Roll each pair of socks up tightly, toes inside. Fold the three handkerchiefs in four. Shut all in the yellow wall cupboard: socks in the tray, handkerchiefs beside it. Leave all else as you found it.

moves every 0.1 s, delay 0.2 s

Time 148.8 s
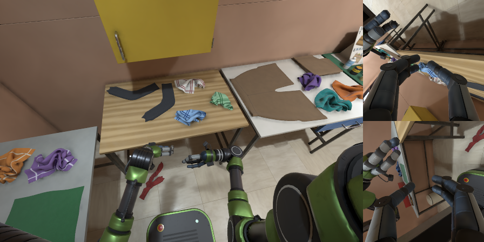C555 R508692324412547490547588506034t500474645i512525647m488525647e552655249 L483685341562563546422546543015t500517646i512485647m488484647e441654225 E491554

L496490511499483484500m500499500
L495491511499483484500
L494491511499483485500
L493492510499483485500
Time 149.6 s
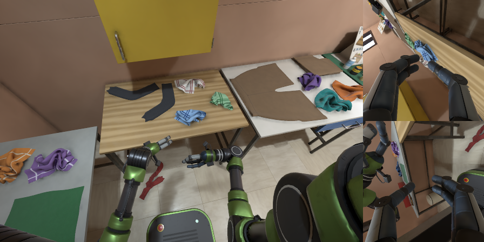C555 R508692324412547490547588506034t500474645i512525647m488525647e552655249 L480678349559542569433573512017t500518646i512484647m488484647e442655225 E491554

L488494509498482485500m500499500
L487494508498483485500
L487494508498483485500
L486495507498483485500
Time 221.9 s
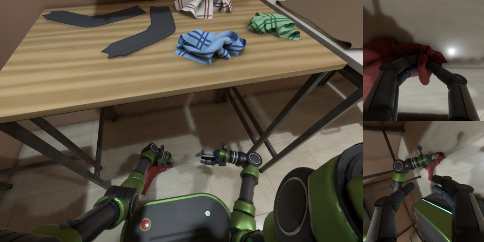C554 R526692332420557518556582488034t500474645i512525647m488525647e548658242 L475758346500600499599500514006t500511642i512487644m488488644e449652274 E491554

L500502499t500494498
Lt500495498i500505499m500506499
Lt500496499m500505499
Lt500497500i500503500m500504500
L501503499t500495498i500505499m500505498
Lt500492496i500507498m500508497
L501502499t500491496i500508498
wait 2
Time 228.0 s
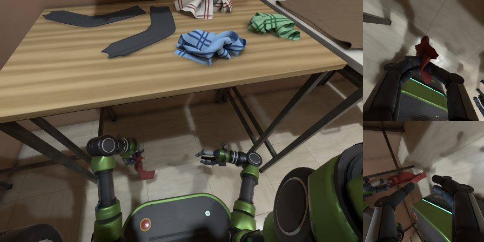C554 R526692332420557518556582487034t500474645i512525647m488525647e548658242 L446681326501600500578499563000t500508643i512492645m488491645e445659237 E491554

B499500500
B497500500
B495500500
B494500500
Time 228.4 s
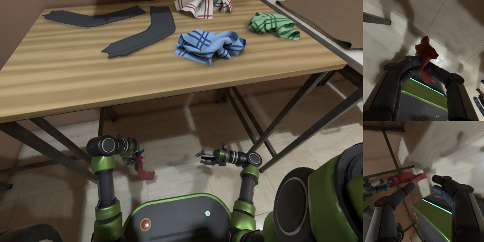C554 R526692331420557518556582487034t500474645i512525647m488525647e548658242 L446681326501600500578499563000t500508643i512492645m488491645e445659236 E491554

B493500500
B492500500
B491500500
B490500500
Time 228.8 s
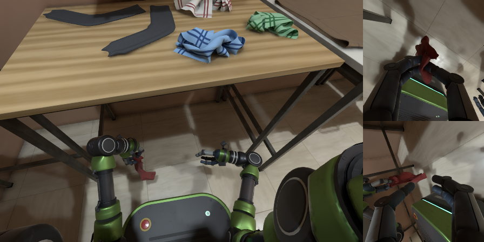C555 R525691327420557518556582487034t500474645i512525647m488525647e546657237 L444681321501600500578499563000t500508643i512492645m488491645e443659232 E491554

B489500500
B489500500
B490500500
B490500500
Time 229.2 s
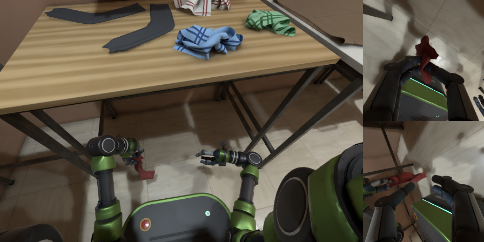C555 R526694327420557518556582487034t500474645i512525647m488525647e548660237 L446684321501600500578499563000t500508643i512492645m488491645e445662232 E491554

B490500500
B491500500
B492500500
B493500500
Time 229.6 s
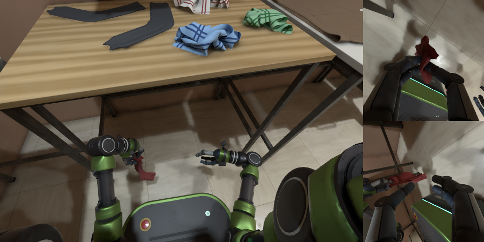C555 R528690327420557518556582487034t500474645i512525647m488525647e549656237 L447680321501600500578499563000t500508643i512492645m488491645e447657232 E491554

B495500500
B496500500
hold
hold
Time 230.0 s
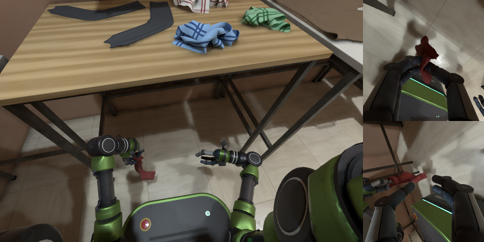C554 R527687331420557518556582487034t500474645i512525647m488525647e548653241 L447676326501600500578499563000t500508643i512492645m488491645e446654236 E491554

B499500500
B497500500
B495500500
B494500500
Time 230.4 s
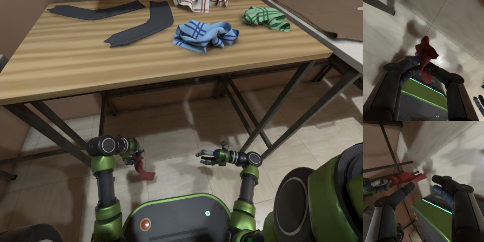C554 R527687331420557518556582487034t500474645i512525647m488525647e548653241 L447676326501600500578499563000t500508643i512492645m488491645e446654236 E491554

B493500500
B492500500
B491500500
B490500500
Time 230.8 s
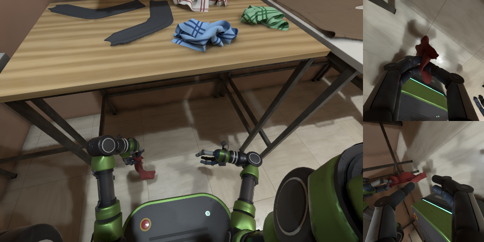C554 R525690328420557518556582487034t500474645i512525647m488525647e547656239 L445679323501600500578499563000t500508643i512492645m488491645e444657234 E491554

B490500500
B489500500
B489500500
B490500500
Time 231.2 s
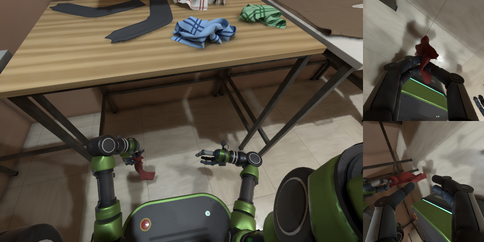C554 R526687330420557518556582487034t500474645i512525647m488525647e548653240 L446676324501600500578499563000t500508643i512492645m488491645e445654235 E491554

B491500500
B491500500
B492500500
B493500500
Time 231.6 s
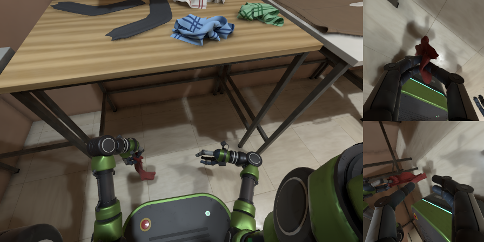C554 R529690329420557518556582488034t500474645i512525647m488525647e551656239 L448679323501600500577499563000t500508643i512492645m488491645e448657234 E491554

B495500500
B496500500
hold
hold
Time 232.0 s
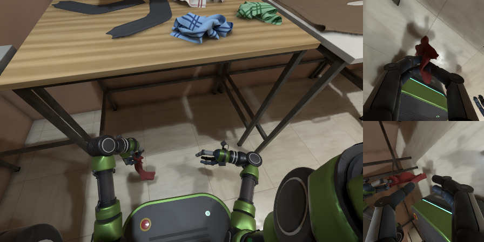C555 R524693328420557518556582488034t500474645i512525647m488525647e546659238 L443682322501600500577499563000t500508643i512492645m488491645e443660233 E491554

B499500500
B497500500
B495500500
B494500500
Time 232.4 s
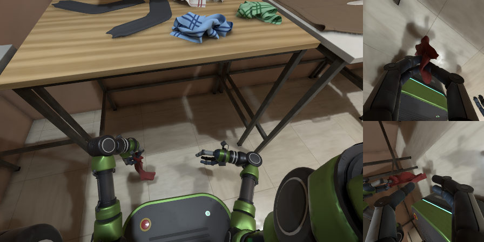C555 R524693328420557518556582488034t500474645i512525647m488525647e546659238 L443682322501600500577499563000t500508643i512492645m488491645e443660233 E491554

B493500500
B492500500
B490500500
B489500500
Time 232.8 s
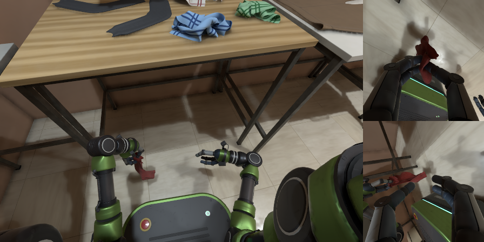C555 R525692326420557518556582487034t500474645i512525647m488525647e546658237 L444681321501600500578499563000t500508643i512492645m488491645e444659232 E491554

B489500500
B490500500
B490500500
B490500500
